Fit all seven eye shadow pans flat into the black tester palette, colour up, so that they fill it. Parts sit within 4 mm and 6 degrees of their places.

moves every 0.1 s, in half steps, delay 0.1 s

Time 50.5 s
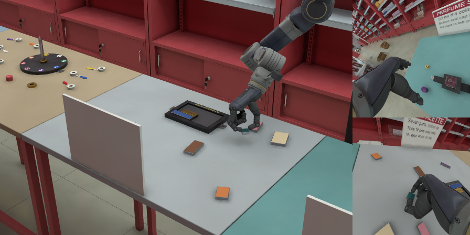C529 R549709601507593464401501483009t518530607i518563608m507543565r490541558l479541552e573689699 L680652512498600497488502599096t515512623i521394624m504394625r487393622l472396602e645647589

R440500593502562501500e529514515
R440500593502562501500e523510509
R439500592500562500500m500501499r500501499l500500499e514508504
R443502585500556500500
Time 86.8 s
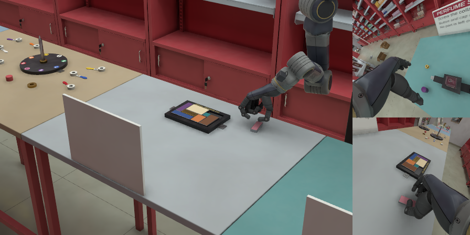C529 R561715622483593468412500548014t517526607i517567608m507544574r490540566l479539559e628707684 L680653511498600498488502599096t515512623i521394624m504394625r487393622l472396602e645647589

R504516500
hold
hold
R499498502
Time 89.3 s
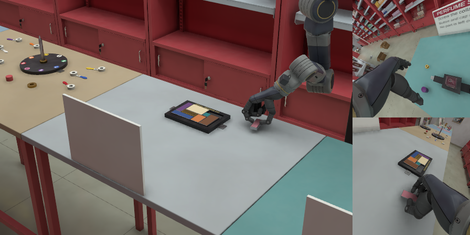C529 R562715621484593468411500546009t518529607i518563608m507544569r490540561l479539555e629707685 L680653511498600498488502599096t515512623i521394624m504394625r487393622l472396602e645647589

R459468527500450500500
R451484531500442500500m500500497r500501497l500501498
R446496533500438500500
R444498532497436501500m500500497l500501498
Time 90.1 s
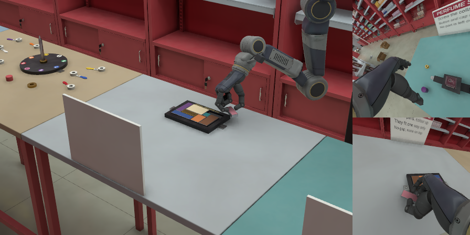C529 R541710633514593467407501462009t518529607i518563608m507545563r490541556l478541551e621708679 L680653511498600498488502599096t515512623i521394624m504394625r487393622l472396602e645647589

R451498527497440501500r499502499
R459500522499448502500e410482523
R471504518500462500500e437484521
R485514510500478500500
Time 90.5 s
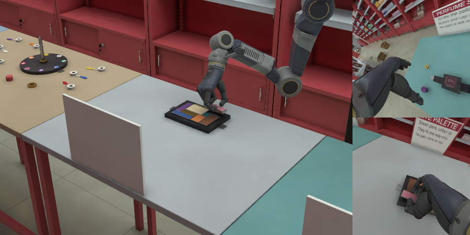C529 R531710639527593474431500428009t518529607i518563608m507545563r490543556l478541551e599706682 L679653512498600498488502599096t515512623i521394624m504394625r487393622l472396602e645647589

R495516504500490500500
hold
hold
hold
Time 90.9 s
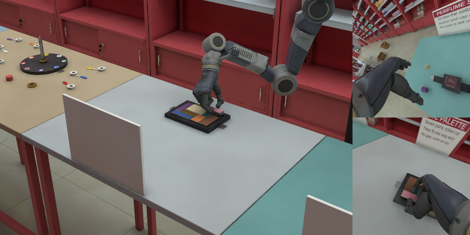C529 R530713640529593476436500423009t518529607i518563608m507545563r490543556l478541551e595705683 L680652512498600497488502599096t515512623i521394624m504394625r487393622l472396602e645647589

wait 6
R504498500
hold
hold
hold
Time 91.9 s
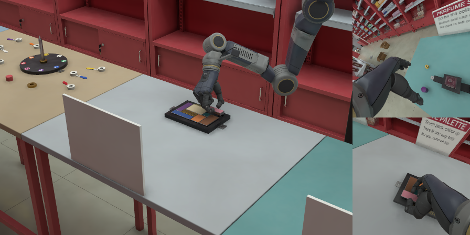C529 R530713640529593476436500423009t518529607i518563608m507545563r490543556l478541551e595705683 L680652512498600497488502599096t515512623i521394624m504394625r487393622l472396602e645647589

R503500499
R504502498500498500500
R504504498
R502506501
R499506502
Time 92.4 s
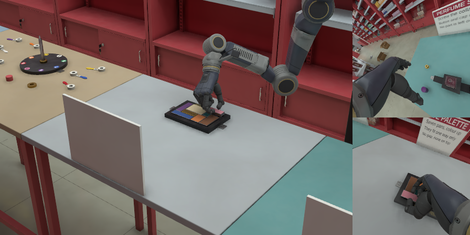C529 R530714640529593477437500422009t518529607i518563608m507545563r490543556l478541551e596705683 L680652512498600497488502599096t515512623i521394624m504394625r487393622l472396602e645647589

R496502500
hold
R500500500
R502502501
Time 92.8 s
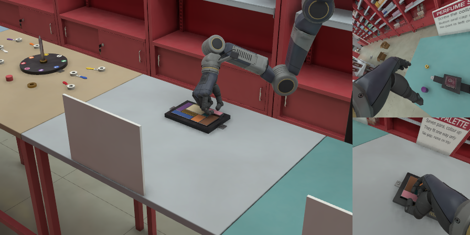C529 R530715639529593477437500422009t518529607i518563608m507545563r490543556l478541551e595705683 L680652512498600497488502599096t515512623i521394624m504394625r487393622l472396602e645647589

R502504501
R503504502
hold
R504498500
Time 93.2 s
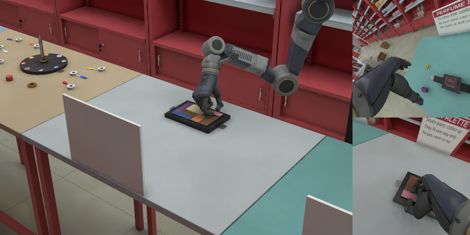C529 R530716639529593477437500422009t518529607i518563608m507545563r490543556l478541551e596705683 L680652512498600497488502599096t515512623i521394624m504394625r487393622l472396602e645647589

hold
hold
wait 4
Rt500503499i501497499
Rt500500499i500499500
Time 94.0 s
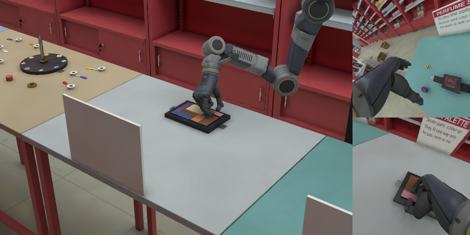C529 R530716639529593477437500422009t518529607i518563608m507545563r490543556l478541551e596705683 L680652512498600497488502599096t515512623i521394624m504394625r487393622l472396602e645647589

R502498501500502500500t500498500i500502500
R502496501t500496501i500503500
R503486502t499495501i499506500m500500501r500499501l500500501
R502472504t498489500i498513499m500499505r500498504l500499504
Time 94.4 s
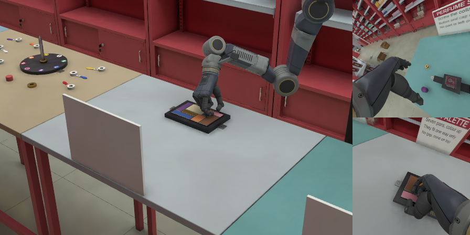C529 R530715639529593477436501423014t518526607i518565608m507545563r490543556l478541551e596705683 L680652512498600498488502599096t515512623i521394624m504394625r487393622l472396602e645647589

R499452506t498488502i498514502m500498507l500499503
R493432512i498510502m500499507r500499506l501498505
R483418525m499500506l501500503
R476414537r500500504l500501503
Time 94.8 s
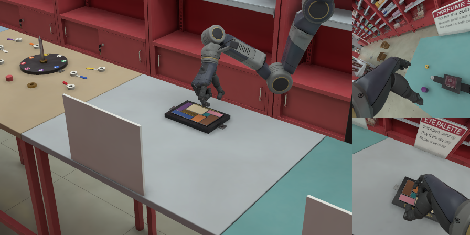C529 R528704641529593476436500423032t515514609i515580610m507543571r490541562l478540556e591703683 L680652511498600498488502599096t515512623i521394624m504394625r487393622l472396602e645647589

R474422540m500500502l500500502e438464526
R476434537m500500501r500500502e450464538
R483454529500500500500e465472535
R492470518l501500501e478482524
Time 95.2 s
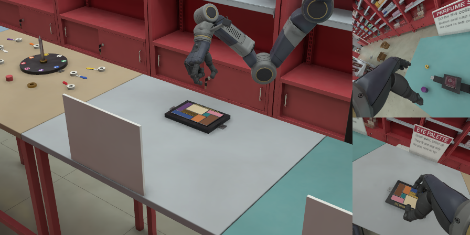C529 R523688649529593476436500423033t515514610i515580610m506543574r490541565l478540558e577695689 L679652512498600497488502599096t515512623i521394624m504394625r487393622l472396602e645647589

R498486508r500499501l501500501
hold
R502498501l500499501
hold
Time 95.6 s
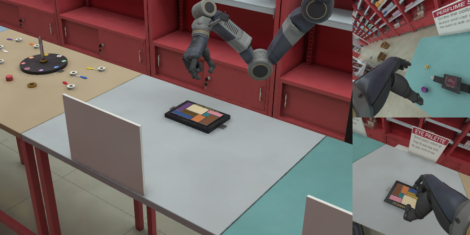C529 R522686651529593476436500423033t515514610i515580610m506543574r490540566l479540559e575693692 L680652511498600498488502599096t515512623i521394624m504394625r487393622l472396602e645647589

hold
hold
hold
hold
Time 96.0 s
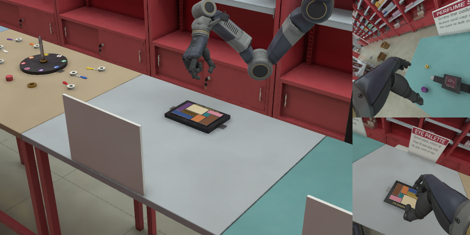C529 R521686651529593476436500423033t515514610i515580610m506543574r490540566l478539560e574693692 L680652512498600497488502599096t515512623i521394624m504394625r487393622l472396602e645647589

hold
hold
hold
hold
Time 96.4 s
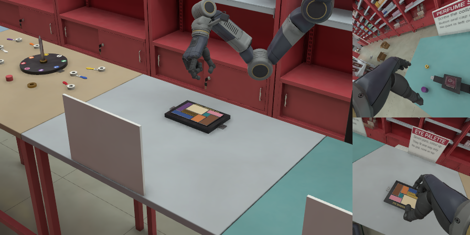C529 R521686651529593476436500423033t515514610i515580610m506543574r490540566l478539560e574693692 L680652512498600497488502599096t515512623i521394624m504394625r487393622l472396602e645647589

done
